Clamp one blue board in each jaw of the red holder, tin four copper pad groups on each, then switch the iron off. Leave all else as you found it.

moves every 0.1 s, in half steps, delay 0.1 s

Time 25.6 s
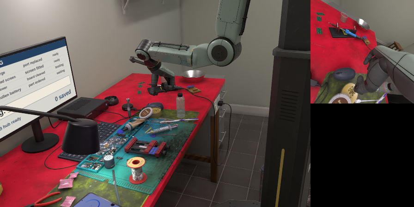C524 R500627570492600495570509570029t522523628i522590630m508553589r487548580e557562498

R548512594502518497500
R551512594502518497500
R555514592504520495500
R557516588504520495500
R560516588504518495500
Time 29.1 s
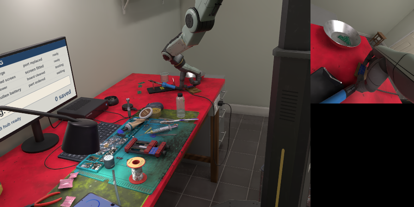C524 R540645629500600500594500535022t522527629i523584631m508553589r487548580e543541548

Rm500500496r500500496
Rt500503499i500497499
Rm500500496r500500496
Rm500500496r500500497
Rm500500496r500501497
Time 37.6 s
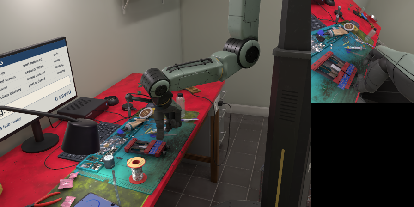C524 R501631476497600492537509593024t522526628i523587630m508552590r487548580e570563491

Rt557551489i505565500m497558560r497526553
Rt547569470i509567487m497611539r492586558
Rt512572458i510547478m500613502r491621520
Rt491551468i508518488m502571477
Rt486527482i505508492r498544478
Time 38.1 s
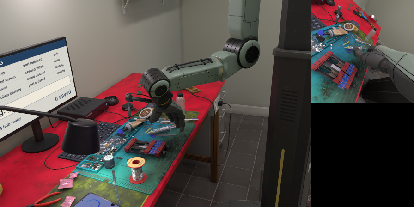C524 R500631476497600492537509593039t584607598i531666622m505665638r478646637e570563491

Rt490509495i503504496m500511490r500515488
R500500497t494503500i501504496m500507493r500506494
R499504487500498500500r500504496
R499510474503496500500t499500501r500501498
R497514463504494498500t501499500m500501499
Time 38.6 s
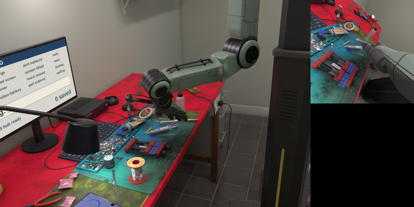C524 R500632474497600492536508593035t570624589i535672616m506683623r477674617e570563491

R497508473504494498500
Rt499500500
R500500500t498501500
hold
hold
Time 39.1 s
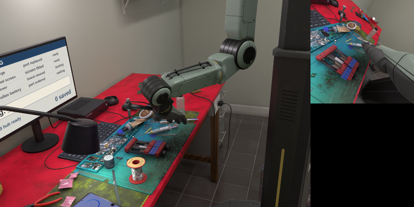C524 R500633470498600495533506594035t569624589i535672616m506684622r477673617e566563489

R500506490500498500500
R501512478503496500500
R498520462507494497500
R498528444510490497500
R498530427511486495500
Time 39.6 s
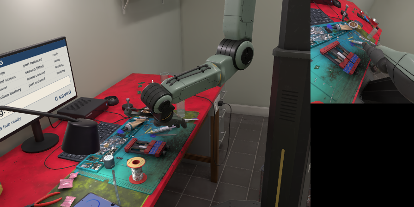C524 R500637463499600498530502595035t568624589i535672616m506684622r477673617e563563486

R498530414511484495500
R496524413509484494500
R496520420507486493500
R497518439504490495500
R498516459502492497500
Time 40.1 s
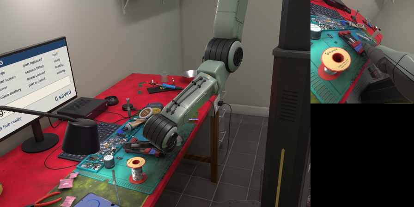C524 R499645440503600509515491598035t568624589i535672616m506684622r477673617e548558465

R499512477
R498508489
hold
hold
hold
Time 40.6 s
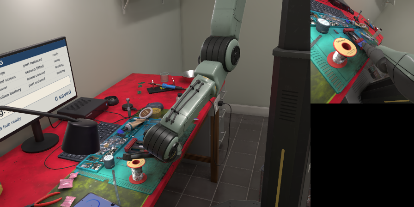C524 R499647437504599509513490599035t568624589i535672616m506684622r477673617e546556461

R500516503
R503530507501498498500
R504530515
R505522521
R505500521
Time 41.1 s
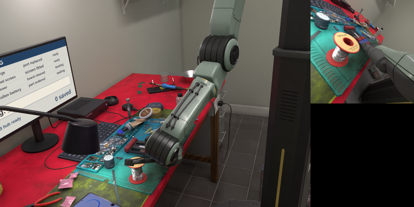C524 R500652440505599511513488599036t568624589i533675612m506684622r477673617e545555460

R501476508i502496504
R497472488i501497503
R493482473i500499500
R494504478i500501499
R498524496
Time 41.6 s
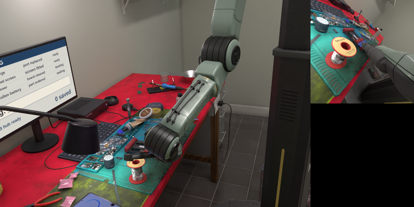C524 R499648438505599510512490599034t568624589i535671616m506684622r477673617e546556462

R504528515i500499501
R507522525i500498503
R505500521497500500500
R501478508i501498503
R497472488i501498503
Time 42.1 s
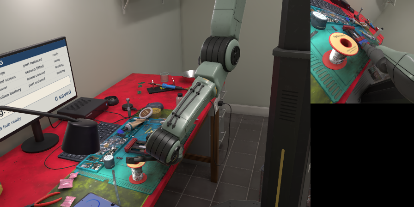C524 R500651441504599510513489599035t568624589i534673615m506684622r477673617e546556462

R493482473i500499501
R495504479
R498524496i500500499
R502528514
R505522524
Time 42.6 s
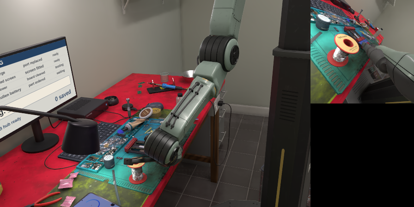C524 R499651439505599511513489599036t568624589i533675612m506684622r477673617e544555460

R506500522i502498503
R501476508i502498503
R497472488i501498502
R493482473i500499501
R495504479i499500500
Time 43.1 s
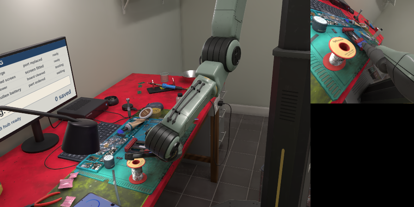C524 R500648440504599510513490599034t568624589i535671616m506684622r477673617e547557463

R499524494
R505528514
R505522524
R506500522
R501476508i501496505
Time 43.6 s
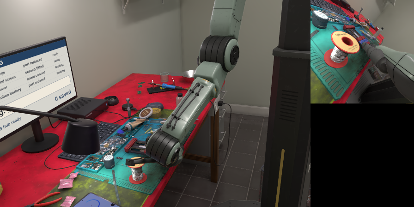C524 R500652441505599511513489599036t568624589i534674613m506684622r477673617e545556461

R497472488
R493482473i500500501
R494504478i500501499
R498524496
R504528515i500497503
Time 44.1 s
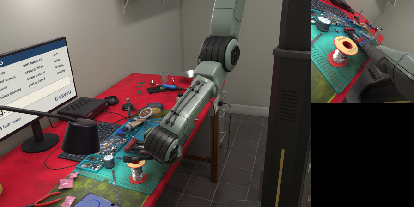C524 R499650438505599511513489599036t568624589i534674614m506684622r477673617e544555460

R505524524i500495505
R506504519i501498502
R503482507i502494505
R497478488i503500499
R493484473i501501497
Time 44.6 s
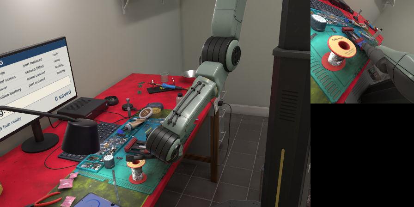C524 R500649441504599511513489599033t568624589i534669620m506684622r477673617e547557463

R494504478i500503496
R498522496
R504528515
R507522525i500500501
R506496522i500496506
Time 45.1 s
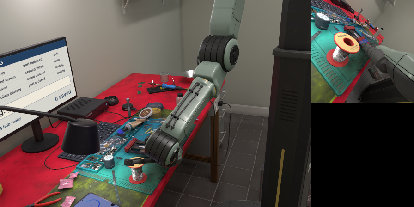C524 R500652440505599511513488599036t568624589i534675612m506684622r477673617e544555460

R502470511i500496505
R502474504i500498503
R502492501i501500500
Ri500501499
hold
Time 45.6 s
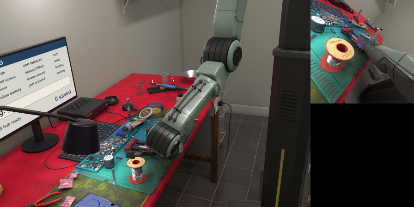C524 R500648442505599510512490599035t568624589i535671616m506684622r477673617e548558465

R500498497
R495496484
R493496473
R495510479
R499524494
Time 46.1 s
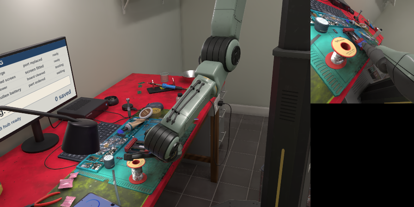C524 R499648438504599510513490599035t568624589i534672616m506684622r477673617e546556462

R504528515
R507522525
R506496522i501497504
R502472511i501496504
R501476506
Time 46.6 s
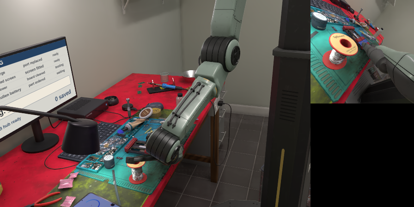C524 R500650441505599510512489599035t568624589i535672615m506684622r477673617e546556462

Ri500499500
R502500501i500501499
hold
R500498503
R508494513
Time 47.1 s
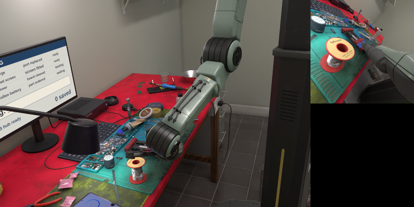C524 R500648442505599510512490599035t568624589i535672616m506684622r477673617e548558465

R515492523
R516496526
R508502523
R502516514
R500528503
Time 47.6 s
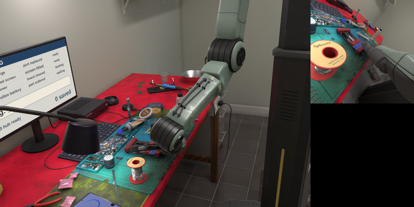C524 R503648448505599510512490599035t568624589i535672616m506684622r477673617e552560471

R503528510
R505522521i500498503
R505500521i500497504
R501476508i500496505
R497472488
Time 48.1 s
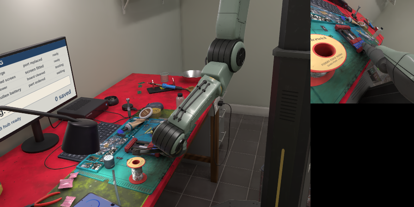C524 R504651451504599510513489599035t568624589i534673615m506684622r477673617e553560472

R493482473i500499501
R494504478i500501499
R500524497
R505528514
R507522525
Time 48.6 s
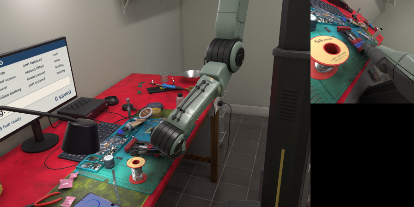C524 R503651448505599511513489599036t568624589i534675612m506684622r477673617e551559469

R505500521i501496504
R501476508i502496505
R497472488
R493482473i500500501
R494504478i499501499
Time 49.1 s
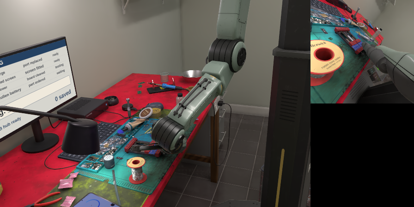C524 R504648449504599510512490599034t568624589i535671617m506684622r477673617e554560473

R500524497
R503528512i500501498
R505522524
R505500521i501497504
R501476508i501496505
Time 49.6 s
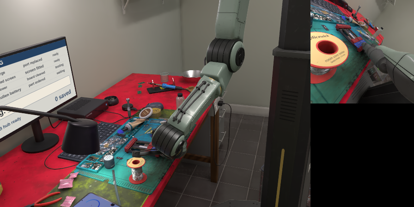C524 R504652451505599511513489599036t568624589i534674613m506684622r477673617e552560470

R497472488
R494482474i500499501
R494504478
R498524496i500501499
R503528512
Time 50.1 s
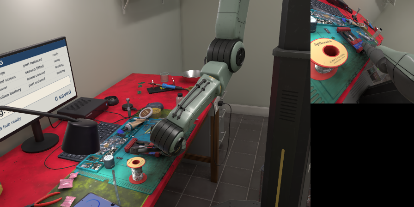C524 R503649447504599510513489599035t568624589i534673615m506684622r477673617e552560470

R507522525
R506500522i501496505
R501478508
R497474488i501497503
R493482473i500499500
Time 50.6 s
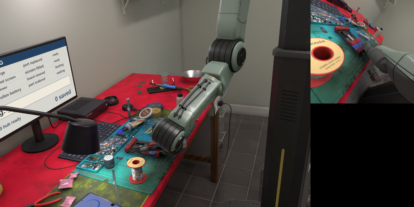C524 R504649451505599510513490599035t568624589i535671616m506684622r477673617e554560473

R494502478i500501499
R500524497
R504528515i500500501
R507522525i500497503
R506500519i501497504
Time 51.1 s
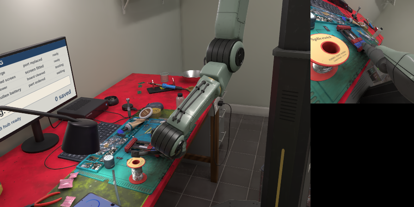C524 R504652449505599511513489599036t568624589i534675612m506684622r477673617e551559470

R501478506i501497504
R497474488i501498502
R493482475i500499501
R492502480i500500499
R498524496i500501499
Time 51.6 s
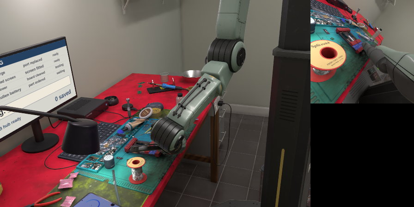C524 R503648447504599510512490599034t568624589i535671617m506684622r477673617e553560471

R505528514
R508522523
R505500521i501496505
R501478508i501496505
R498474489
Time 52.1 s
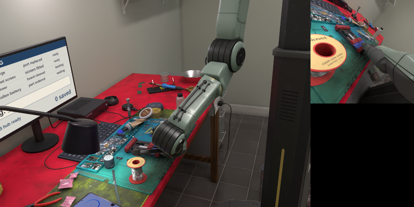C524 R504651451505599510513489599035t568624589i535672616m506684622r477673617e553560471

R494482474i499500500
R494502478i500501499
R498524496
R502528514
R507522525i501498502
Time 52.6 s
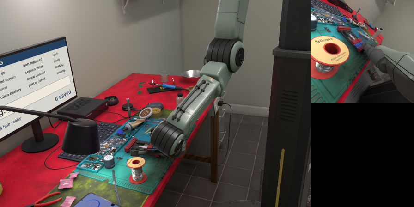C524 R503650447504599511513489599036t568624589i534675612m506684622r477673617e551559469

R508498523i501496504
R503474512
R501476506i500498502
Ri499500500
Ri500501500
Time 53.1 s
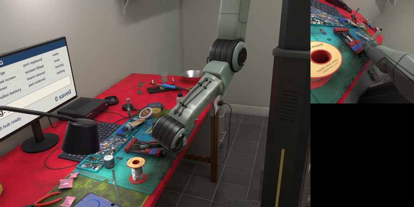C524 R504648451504599510513490599034t568624589i535671616m506684622r477673617e554561474

hold
R500500497
R495496484
R491494471
R494508478
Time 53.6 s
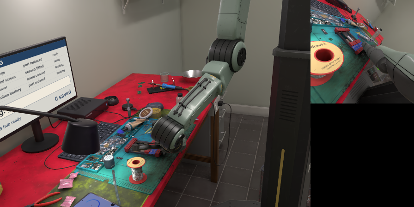C524 R503648449504599510512490599035t568624589i535672616m506684622r477673617e554560473

R501526496
R505528514i500499501
R507522525i500497503
R507498525
R504472518i500496504
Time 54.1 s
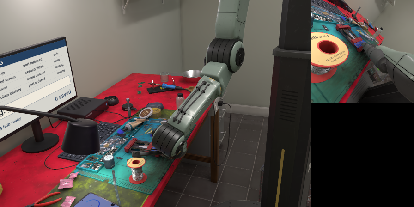C524 R504651451505599511512488599035t568624589i535672615m506684622r477673617e553560472

R504468518
R507476527i499500500
R515474548496498502500i500501499
R521466567493498503500
R524462579491496506500
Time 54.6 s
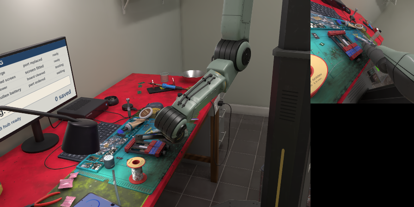C524 R507643461504600507512493599035t568624589i535672616m506684622r477673617e564563485

R525464578491496506500
R521472562492496504500
R514480542495498504500
R506490522
R501498506
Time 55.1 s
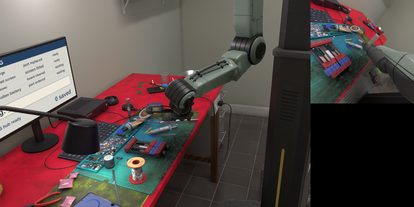C524 R512636475500600500509500600035t568624589i535672616m506684622r477673617e577563497

hold
hold
hold
Rt511492505i499494507m500497503r500498502
Rt527462524i498481519m501484513r501476518
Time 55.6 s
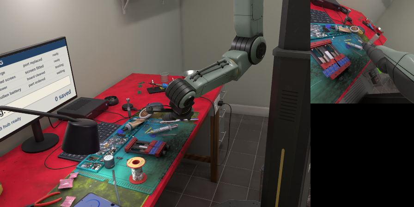C524 R511636475500600501509499600035t569624589i535672616m506684622r477673617e578563498

Rt517426545i497465528m502468522r505415523
Rt477399554i497464524m502453522r508383483
Rt429399537i498476514m502458515r507408448
Rt439433516i499485507m501474506r504459441
Rt461467500i500493503
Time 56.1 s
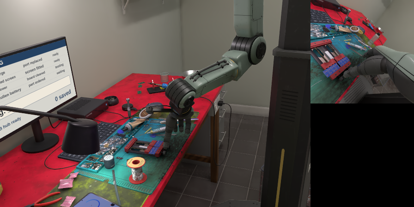C524 R511636475500600501509499600110t535500651i531630647m508628650r486549590e578563498

Rt486487497r501499490
R499500502t492500499i500498501m500498500
R496496512t496506500i500495501m500495500
R494494525500502500500t498510501i500492501m500491500
R488488543502504501500t499510500i500491500m500490500
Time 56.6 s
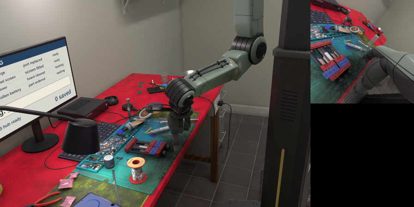C524 R511635477500600500509500600109t520494649i531621650m508623650r487548580e578563498

R481484563502506501500t500510500i500490500m500489500
R476480581502508501500t500509500i500490500m500489500
R473476594504508501500t500510500i500490500m500489500
R473476599504508501500t500510500i500490500m500489500
R473478599503508502500t500510500i500490500m500489500
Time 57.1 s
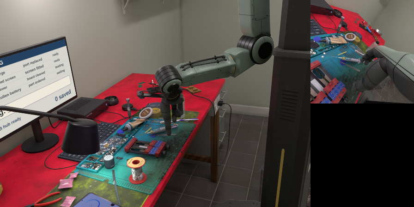C524 R505630498500600501516499599077t520509649i531605650m508605650r487548580e583562497

R476478601505508504500t500509500i500490500m500489500
R478478602506508502500t500509500i500490500m500489500
R479480604506508502500t500508500i500489500m500489500
R481484605506508505500t500508500i500494500m500495500
R486486604506508505500t500503500i500494500m500495500
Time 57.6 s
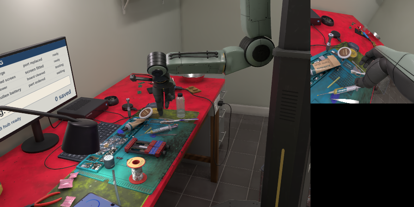C524 R498624528498600503524497597044t520524649i531588650m508587650r487548580e581563490

R488488605505508504500t500503500
R490490606505506504500t500502499i500496499r500500499
R494492607504506505500t500501500i500499500r499500500
R497494606505508506500t500501500r500500501
R501496607505508506500i500501500r500500501
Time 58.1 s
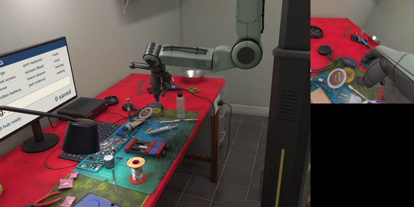C524 R496622555495600504530497595038t520527649i531584650m508585650r486548579e574563489

R504498607504506505500
R505500605504506505500
R507502606505506506500
R510504606504506508500
R512506605503506507500
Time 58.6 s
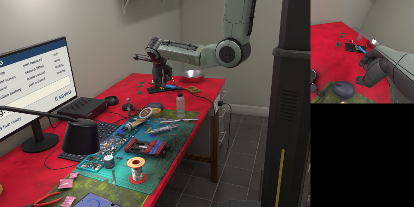C524 R497622584490599507535497593038t520527649i531585650m508585650r487548580e564563495

R514506607504506505500
R514506607503506507500
R515506605503504507500
R516506603503504507500
R516506603503506507500
